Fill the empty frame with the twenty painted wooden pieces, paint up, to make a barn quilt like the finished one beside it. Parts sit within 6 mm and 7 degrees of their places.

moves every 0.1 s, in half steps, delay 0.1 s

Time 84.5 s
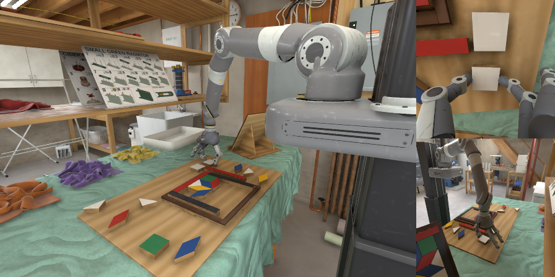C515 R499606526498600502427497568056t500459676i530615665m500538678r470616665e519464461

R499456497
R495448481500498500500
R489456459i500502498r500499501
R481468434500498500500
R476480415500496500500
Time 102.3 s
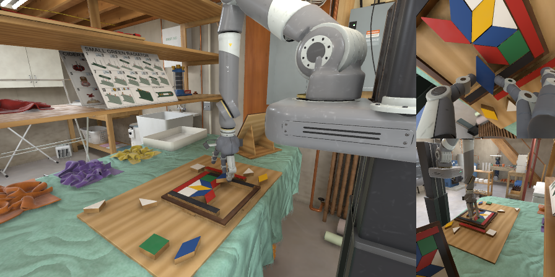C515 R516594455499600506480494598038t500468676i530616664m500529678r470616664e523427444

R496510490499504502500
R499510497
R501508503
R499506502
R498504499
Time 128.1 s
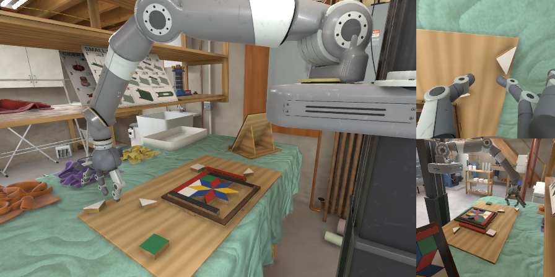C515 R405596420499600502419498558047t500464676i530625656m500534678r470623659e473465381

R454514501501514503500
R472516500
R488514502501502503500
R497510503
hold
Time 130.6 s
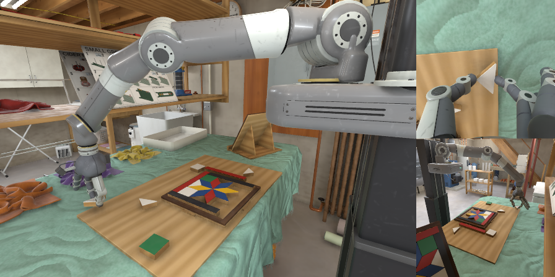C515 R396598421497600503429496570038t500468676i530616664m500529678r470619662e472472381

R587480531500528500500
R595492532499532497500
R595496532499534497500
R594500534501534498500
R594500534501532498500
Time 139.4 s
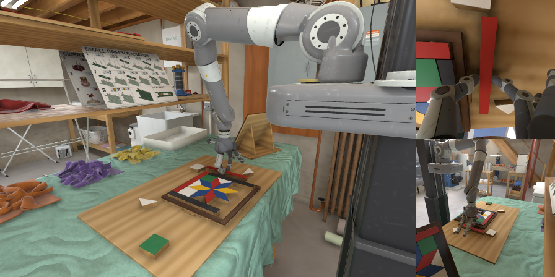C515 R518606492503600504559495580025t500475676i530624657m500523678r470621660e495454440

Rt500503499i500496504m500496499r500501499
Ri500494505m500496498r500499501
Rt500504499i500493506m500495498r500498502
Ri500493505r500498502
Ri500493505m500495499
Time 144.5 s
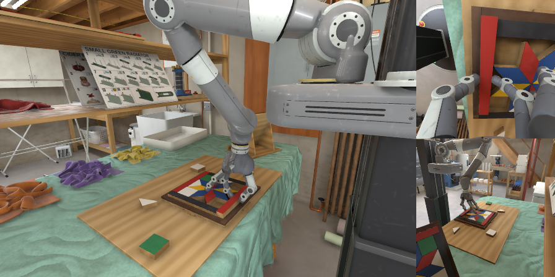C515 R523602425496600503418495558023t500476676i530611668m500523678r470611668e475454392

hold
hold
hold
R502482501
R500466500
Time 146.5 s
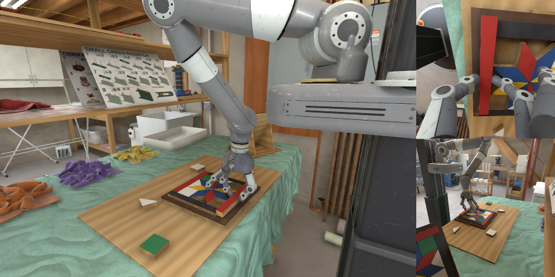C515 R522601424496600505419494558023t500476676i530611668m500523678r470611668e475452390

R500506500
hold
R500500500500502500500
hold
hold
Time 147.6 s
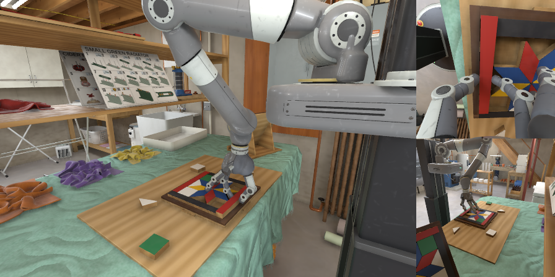C515 R523602425496600505419494558025t500475676i530611668m500523679r470612667e475454390

R500482500i500502498r500502498
R499474502t500497500i500508494m500503500r500508494e510466508
R493474519t500489500i500511492m500510500r500506495
R482480540t500483499m500517499r500506496
R469486565498502499500i500507495r500507494
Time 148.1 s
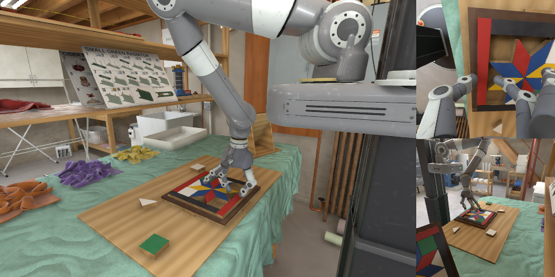C515 R521597427496600505419494558039t500468677i530619661m500530679r470615665e477447392

R459492585r500508493
R456496592498502499500i500502498r500507494e534468581
R456498592t500498500m500501500e535474579
R458498593500502500500i500502498r500502498
R456498592500504500500i500504496
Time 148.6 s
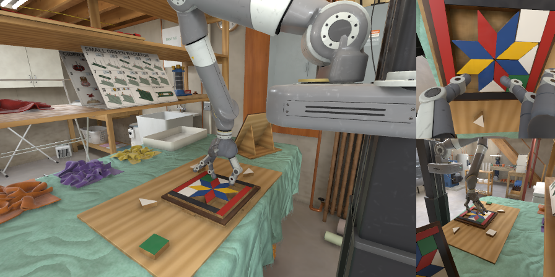C515 R510595451497600504420495560064t500456676i530621660m500543678r470624658e485438411

R457500590
R456500592500502500500
R457500590500504500500
R457498590e490542513
R457500590500502500500e488548513
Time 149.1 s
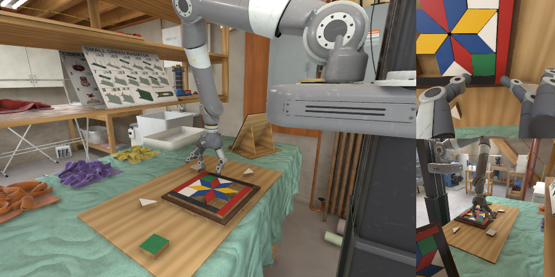C515 R498595477497600503422496563064t500455676i530622660m500543678r470624657e488441423

R455500590e494550521
R456502592500502500500e500552528
R458506589e504552532
R464510578499502502500e508552533
R471512562
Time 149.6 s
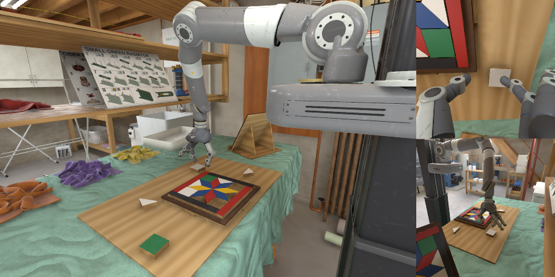C515 R485596504498600501423498564064t500455676i530622660m500543678r470624657e487459431

R479514541501502503500
R488514523
R496514509502500501500
R499510504
R500506500
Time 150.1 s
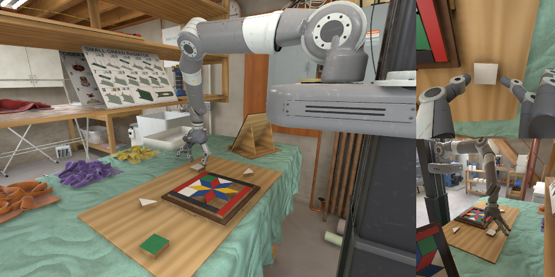C515 R482600510498600501424497565064t500455676i530622660m500543678r470624657e489466434

hold
hold
hold
R500514500
R500528500t500504500i500503497m500496500
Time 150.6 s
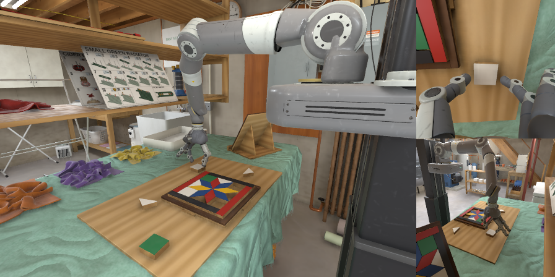C515 R482600510498600502424497565064t500455676i530622660m500543678r470624657e489466435

R500530500t500505500m500495500
R500520500
R501510498t500505500m500495500
Rt500501500m500499500
R500500500t500502500i500502498m500496500r500497503
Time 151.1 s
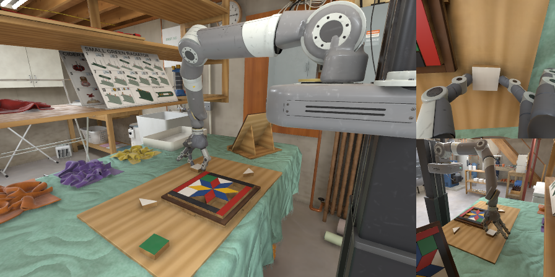C515 R482606510498600502424497565056t500460676i530621660m500539678r470624657e489470436

Ri500499500r500494505
Ri500499501r500493506
Rr500493506
Ri500501499m500496499r500494504
hold
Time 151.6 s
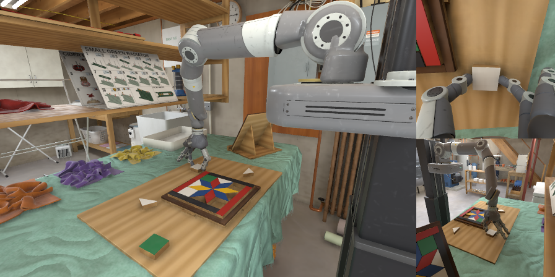C515 R482606510498600502424497565056t500459676i530618663m500539678r470616664e489470436

hold
R500478500i500498501r500499501
R503456497i500497502
R512448481e493448480
R526456461i500497502e492444473
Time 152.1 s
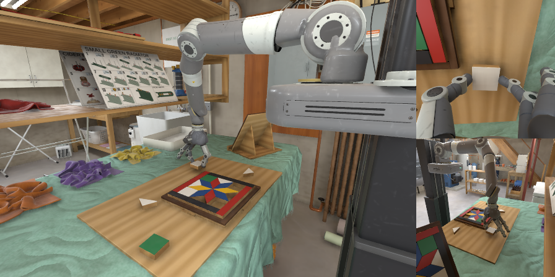C515 R484599508497600502424497565056t500459676i530615664m500538678r470613666e489463434

R544468440500498500500e495434470
R558482420500496500500e500434474
R563490413498496499500
R561498413498496499500
R560500414
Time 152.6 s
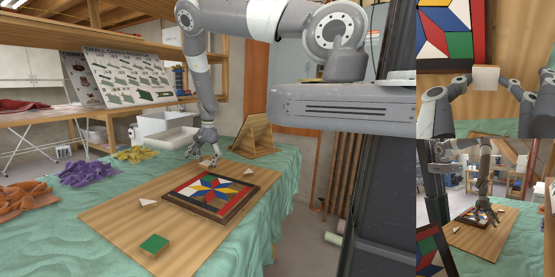C515 R497594490497600503422496562056t500459676i530613666m500538678r470613666e489448428

R563500413499496497500e514458493
R563500413e516464498
R563502413498496499500e516470502
R562502415498496499500e510480497
R560502416498496499500e496494488
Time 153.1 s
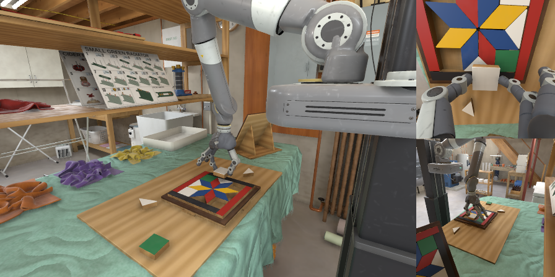C515 R514594466497600502420496560056t500459676i530613666m500538678r470613666e494436428

R551504426e486506481
R544506440498498499500e481516482
R529508460e484518487
R515508478e490514494
R508510490e494512500
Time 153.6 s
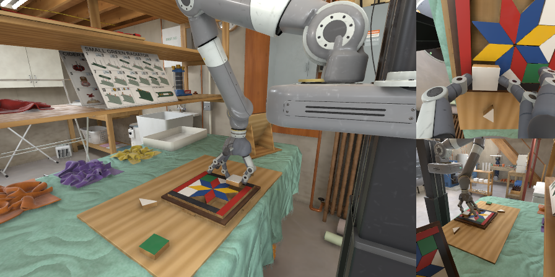C515 R526595449497600502419497558056t500459676i530613666m500538678r470613666e490438423

R503510497e495512502
R500510500e497510503
R499508502500498500500e496506500
Re499502502
R500500500
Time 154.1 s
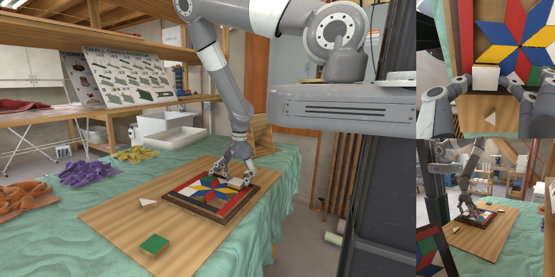C515 R526598449497600501418497557056t500459676i530613666m500538678r470613666e489441423

hold
hold
R500504500
R500506500
R500506500
R500504500
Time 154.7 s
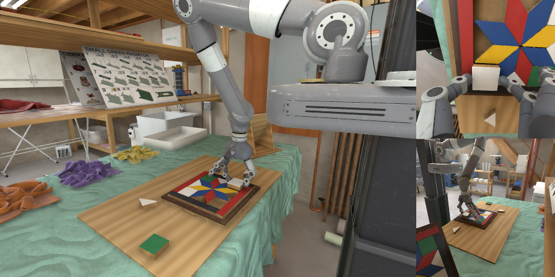C515 R526599449497600501418497557056t500459676i530613666m500538678r470613666e489442424

R500506500
R500506500
hold
hold
hold
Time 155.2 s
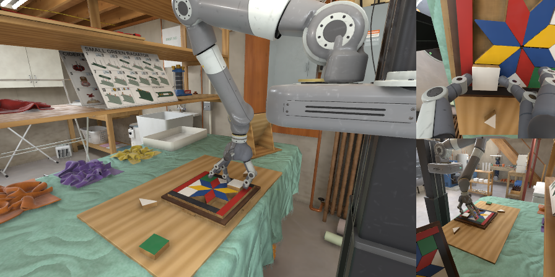C515 R526600449497600501418497557056t500459676i530613666m500538678r470613666e488444424

Rt500501500m500498500
R500498500t500501500m500499500
R500496500t500498500m500502500
R500494500t500497500m500503500
R500488500
R503482503t500505500i500512491m500496500r500512491
R510482519
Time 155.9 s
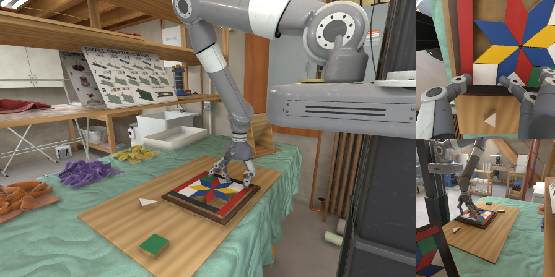C515 R526598449497600501418497557061t500457676i530613666m500541678r470613666e489441423

R521488539500498500500m500495500
R533494563500496500500t500501500m500499500e536494555
R542496582500496500500t500507498i500499500m500491498r500501499
R546498590499494502500t500502500i500501499m500497500r500502498
R547500588500494500500t500506499i500500499m500492499r500501499
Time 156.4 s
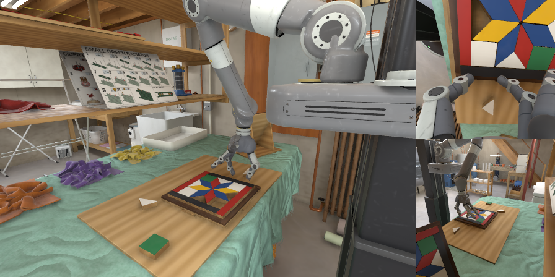C515 R534595465497600501416497555046t500464676i530622659m500533677r470622659e499440438

R547500588502496501500t500499500i500503497m500502501r500503497
R544504584502496501500i500505496
R539508574502496501500i500503497
R532512560i500505496r500504496
R518514540500498500500i500502498
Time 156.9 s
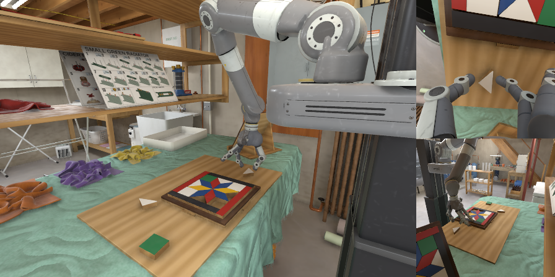C515 R546597487496600502414496551046t500464675i530623659m500533678r470622660e509445451

R510514523
R504514510
R501510503503500499500
R500506500
hold
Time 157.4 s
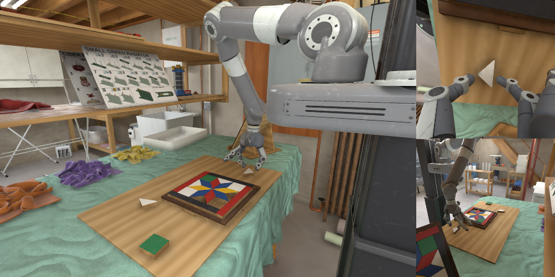C515 R549600492497600502414496550046t500464675i530625657m500533678r470622659e510449453

hold
hold
R498514499
R498528499t500503500m500496500r500503497
R500528500t500504500m500495500
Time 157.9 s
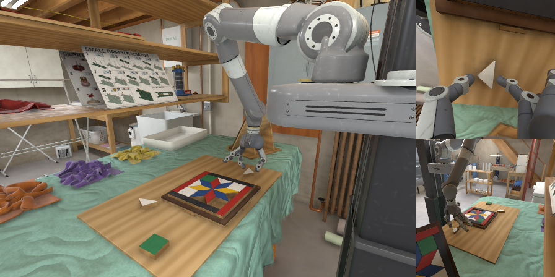C515 R548603492497600502414496550046t500464675i530625657m500533678r470622659e510452454

R503520499
R500510500t500504500m500495500r500503497
Rt500504500m500500501
R500500500t500501500i500498502m500497499r500503498
Ri500495504r500501499
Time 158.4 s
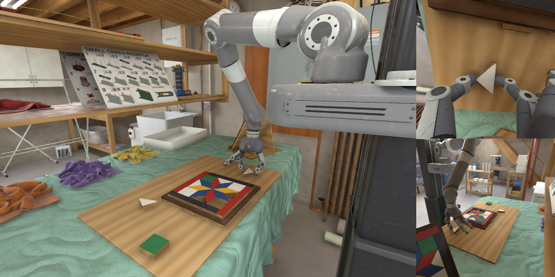C515 R548606492497600502414496550038t500468676i530625657m500530679r470621660e510454455

Ri500494505r500499500
Ri500495504r500497502
Ri500496503r500495504
hold
hold
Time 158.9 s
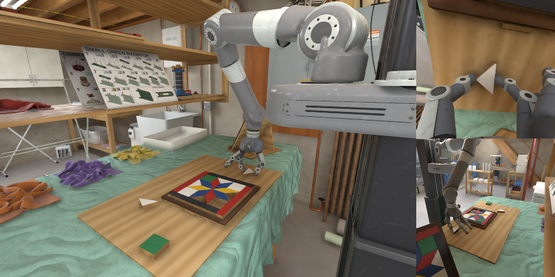C515 R548606492497600502414496550038t500467676i530617663m500529678r470618663e510454455

Ri500498502r500498502e512494507
Re534478518
Re552470527
Rr500500499e559470530
R500500500e562474529
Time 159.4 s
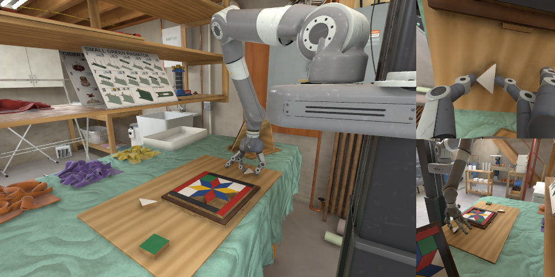C515 R549606492497600502414496550038t500467676i530616665m500529678r470616665e520448460

Re559474524
Rr500500501e556480521
Re555482520
Re553488519
R500500500499500502500m500498500r500502498e550488516
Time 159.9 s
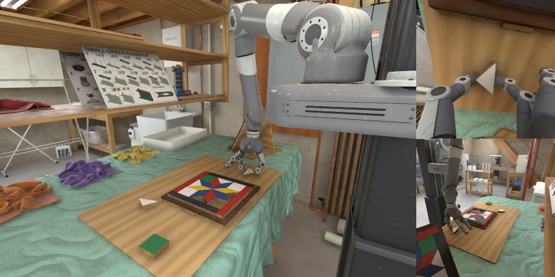C515 R548606492497600502414496550038t500467676i530615665m500529678r470617664e532443465

Re547490512
Re539492509
Re531496508
Re529496508
Re527496507
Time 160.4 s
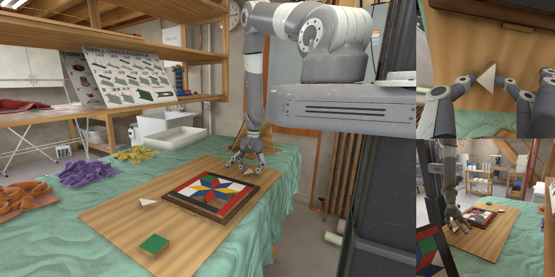C515 R548606492496600502414496550039t500467676i530615665m500529678r470615665e544441468

Re522498505
Re518498503
R498490499e513490499
R500468500e504470489
R496454494500496500500
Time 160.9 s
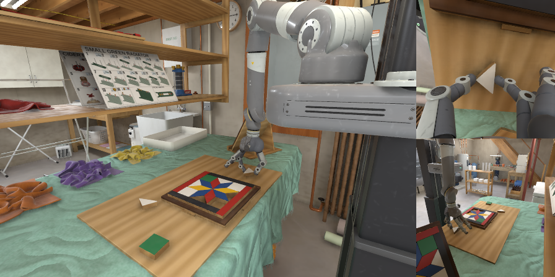C515 R548603492496600502414496550039t500467676i530615665m500529678r470615665e550437468

R484452481500488500500
R471460469500480500500
R460474456500472500500
R450486447498466499500
R449494445498464499500
